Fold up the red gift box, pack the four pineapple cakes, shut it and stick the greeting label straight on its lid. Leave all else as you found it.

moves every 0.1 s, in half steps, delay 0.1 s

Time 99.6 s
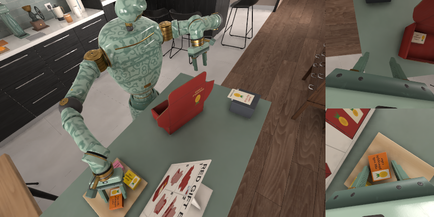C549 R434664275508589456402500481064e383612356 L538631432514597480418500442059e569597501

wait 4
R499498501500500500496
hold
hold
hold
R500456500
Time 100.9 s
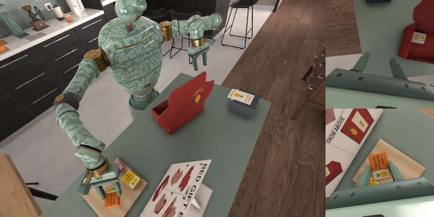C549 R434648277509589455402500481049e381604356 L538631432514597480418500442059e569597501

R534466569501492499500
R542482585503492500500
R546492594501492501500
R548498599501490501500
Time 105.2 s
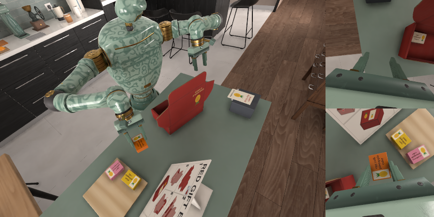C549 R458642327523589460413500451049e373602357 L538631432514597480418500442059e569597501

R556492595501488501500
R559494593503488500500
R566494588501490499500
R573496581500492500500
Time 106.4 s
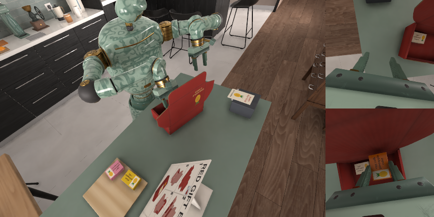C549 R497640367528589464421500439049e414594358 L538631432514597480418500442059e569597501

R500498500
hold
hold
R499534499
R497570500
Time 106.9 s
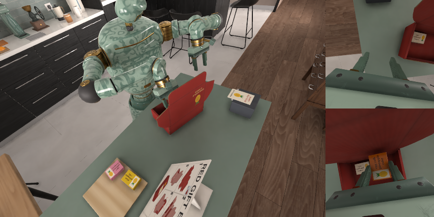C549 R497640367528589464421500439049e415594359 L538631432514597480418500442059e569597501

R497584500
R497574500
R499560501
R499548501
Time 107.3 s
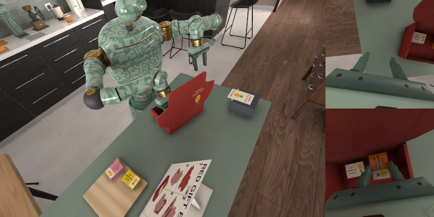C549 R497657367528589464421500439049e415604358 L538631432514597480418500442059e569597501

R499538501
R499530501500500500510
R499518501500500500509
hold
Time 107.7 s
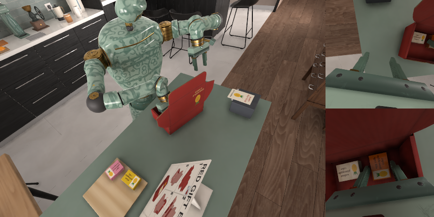C549 R497665367528589464421500439059e415610358 L538631432514597480418500442059e569597501

hold
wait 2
R500454500
R500410500
R493394499501500501500
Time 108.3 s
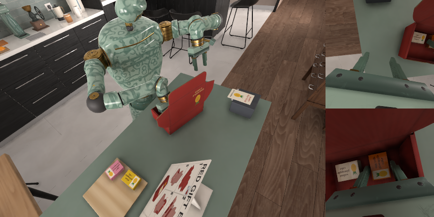C549 R497659367528589464421500439058e415605358 L538631432514597480418500442059e569597501

R480408498503498503503
R459430492504496504500
R437452485506496505504
R416474479509496508500
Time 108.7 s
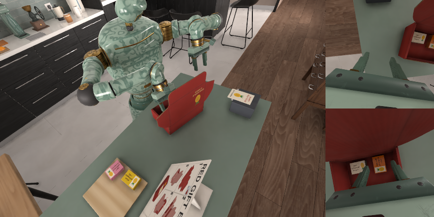C549 R491642365527590466422500438065e407595357 L538631432514597480418500442059e569597501

R401490474512496511504
R397500467512494511500
R401502460512494511500
R409504448510494510500
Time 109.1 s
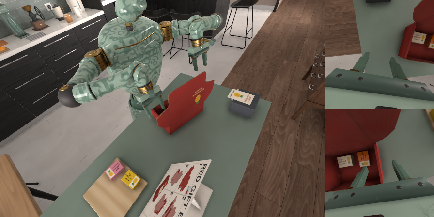C549 R474640360523594473424500435069e392595355 L538631432514597480418500442059e569597501

R418504435510496510505
R426504424509496508500
R433504416507496507500
R437504412506496508500
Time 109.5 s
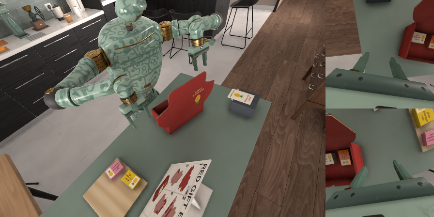C549 R457641347518596481426500432074e375598357 L538631432514597480418500442059e569597501

R438504410506498508505
R438504410507498507500
R436504411506496505500e485500505
R436504411505496507500
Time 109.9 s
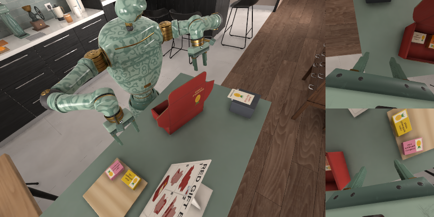C549 R442642326513598488428501430079e368601359 L538631432514597480418500442059e569597501

R438502410505498507504
R443504417505498507500
R449504426503498506500
R464502450502498504500
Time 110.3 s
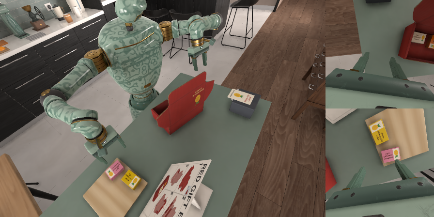C549 R429643308509599492430501429083e370601358 L538631432514597480418500442059e569597501

R482500475
R495498490
hold
R500498500
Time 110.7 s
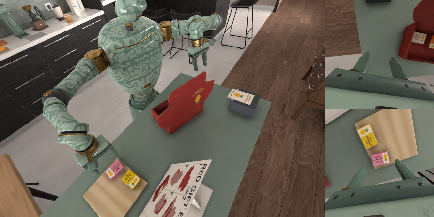C549 R426644303508599493431500428083e371601358 L538631432514597480418500442059e569597501

R499498501500500500500
hold
hold
R499538501
R499576501
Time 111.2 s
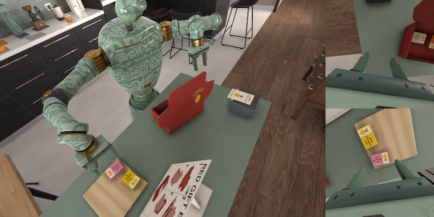C549 R426644303508599493431500428083e371601358 L538631432514597480418500442059e569597501

R496586502
R496568502
R497552503
R499540501
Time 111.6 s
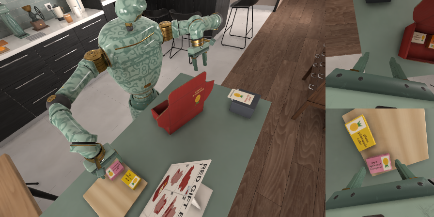C549 R425661303507600493431500428083e370609358 L537631432514597480418500442059e569597501

R500524500
hold
hold
R500498503500500500482
hold
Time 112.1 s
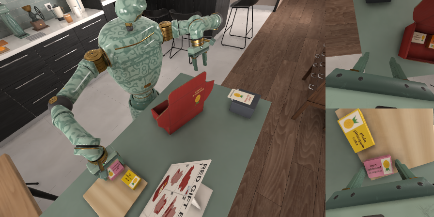C549 R425665303507599493431500428083e370611358 L538631432514597480418500442059e569597501

hold
hold
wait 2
R500456500e497474500
R501416501
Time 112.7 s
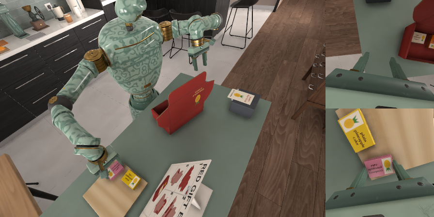C549 R425664303507600493431500428069e370609358 L538631432514597480418500442059e569597501

R506402511
R514418524
R527442541500502500500
R541462559
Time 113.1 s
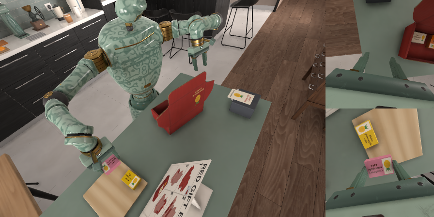C549 R427648305508599493430500428069e370603358 L538631432514597480418500442059e569597501

R550480576501504501500
R554490586
R559496590501504501500
R559496590
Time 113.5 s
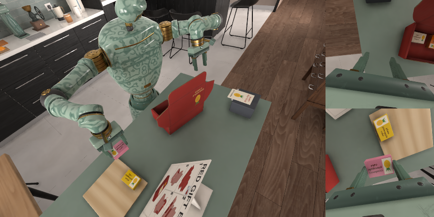C549 R436643319507599492429500430069e370600358 L538631432514597480418500442059e569597501

R560494591501504499500
R559494590e527480495
R559496590503504500500
R559494590
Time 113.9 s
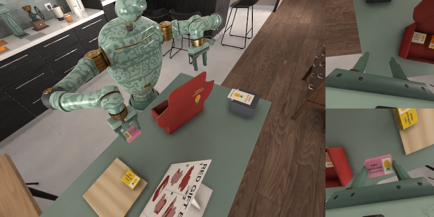C549 R450642340507599492427500432069e376596357 L538631432514597480418500442059e569597501

R560496588500504500500
R563496585500504500500
R567496581501504499500
R570496578501504499500
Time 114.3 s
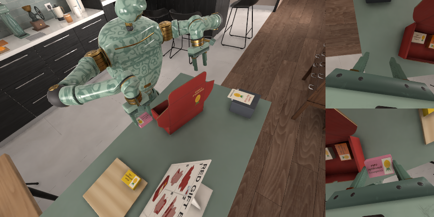C549 R461641356506599492425499434069e385594356 L538631432514597480418500442059e569597501

R572498575500506500500
R574498574500506500500
R572498567501506499500
R563498558501504499500
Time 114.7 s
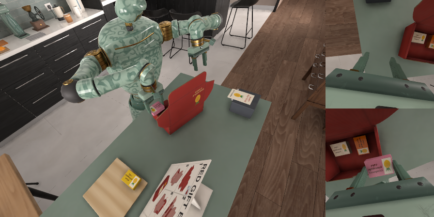C549 R478641374506600492422499437069e407589358 L538631432514597480418500442059e569597501

R543498539
R522498520499502499500
R507498507
hold
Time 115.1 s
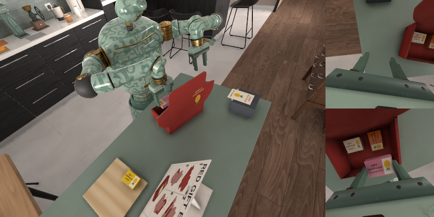C549 R486641380506599492421500439069e414588360 L538631432514597480418500442059e569597501

hold
R504534504
R512568505
R509584505
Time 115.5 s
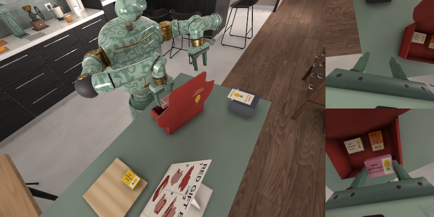C549 R487643381506599492421500439069e415589360 L537631432514597480418500442059e569597501

R503574503
R499562501
R499550501
R499540501
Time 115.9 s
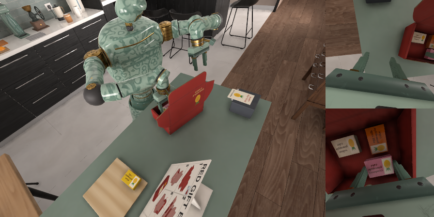C549 R488661381506599492421500439069e417602359 L537631432514597480418500442059e569597501

R499530501500498500510
R499516501500498500509
R500506500500500500500
hold
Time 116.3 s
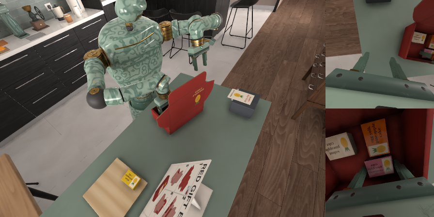C549 R488666381506599492421500438078e417605359 L538631432514597480418500442059e569597501

hold
R499498501
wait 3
R500454500
R499412499
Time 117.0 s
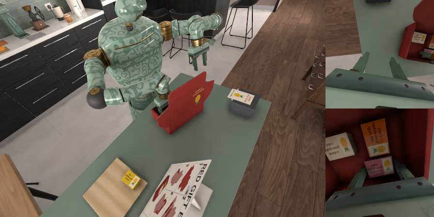C549 R488666381506599492421500439078e417605359 L538631432514597480418500442059e569597501

R494396495
R488408486500498500500
R475430468499496499500
R461452451497496497497
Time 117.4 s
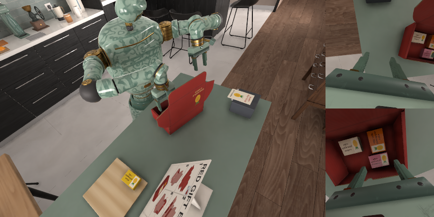C549 R486646379507599492422500438078e413591359 L538631432514597480418500442059e569597501

R446474434496496496500
R438488423494494495500
R432498418494492495500
R432500415494492495500
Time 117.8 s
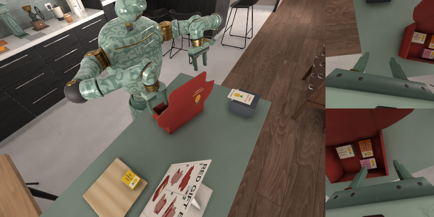C549 R477641367510599489424501435075e401592356 L538631432514597480418500442059e569597501

R432500415494492495500
R433500413494492495496
R438500410494492495500
R445500409494492495500e442514509
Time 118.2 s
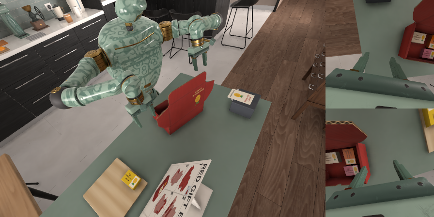C549 R461641347516598486429502430071e379599356 L538631432514597480418500442059e569597501

R455500404493492493500
R464500401491492492497
R470504396491490492500
R477504395491490492500
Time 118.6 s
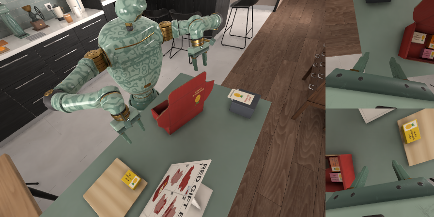C549 R453641329521596484433502426068e373601357 L538631432514597480418500442059e569597501

R480504395491490492500
R482504393488490492496
R482502399488490492500
R485502410491490492500
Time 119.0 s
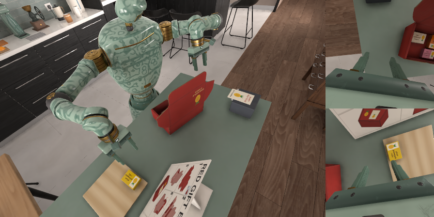C549 R448643304528594480439501421064e375606357 L538631432514597480418500442059e569597501

R491500440494494495500
R496500469
R501498490
R501498499
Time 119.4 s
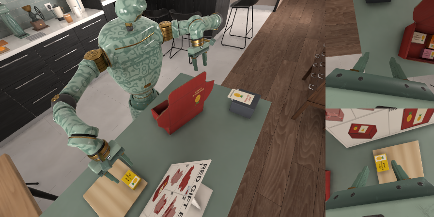C549 R446643293532592478442501418064e379606356 L538631432514597480418500442059e569597501

R501498501499500499500
hold
hold
R501538501
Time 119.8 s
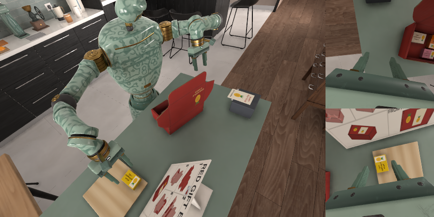C549 R446643293532592478442500418064e379607356 L537631432514597480418500442059e569597501

R503576500
R501586499e497532503
R500570500e497522503
R500552503
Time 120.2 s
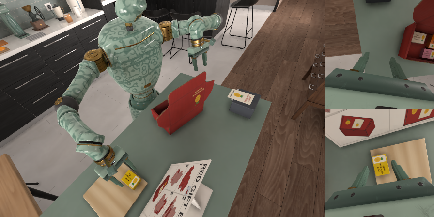C549 R447657292532592478442500418064e378612357 L538631432514597480418500442059e569597501

R499542501
R499524501
hold
hold
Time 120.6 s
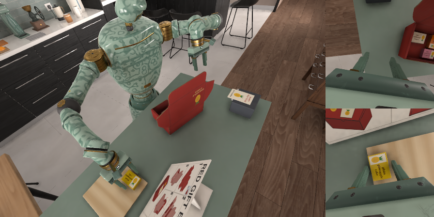C549 R447664292532592478442500418064e378615357 L538631432514597480418500442059e569597501

R500498500500500500482
hold
hold
hold
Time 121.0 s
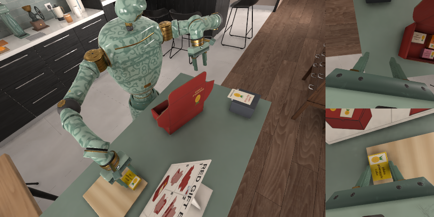C549 R447664292532592478442500418049e378615357 L538631432514597480418500442059e569597501

R499498501500500500496
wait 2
R500454500
R503410503
R508396515
R513416533500502500500
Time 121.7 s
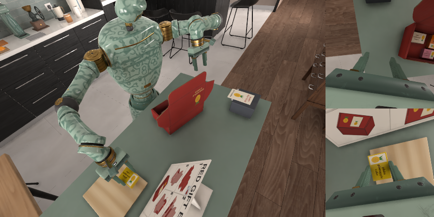C549 R447653293532592478442500418049e378611357 L538631432514597480418500442059e569597501

R522444556500504500500
R534468578501506501500
R543484595501508501500
R545492602501508501500e490486502
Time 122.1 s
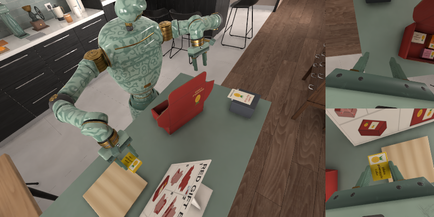C549 R452642305531592476439500420049e375607357 L537631432514597480418500442059e569597501

R545496604501508499500
R547496606503508500500
R547496606503506500500
R548496607501506501500
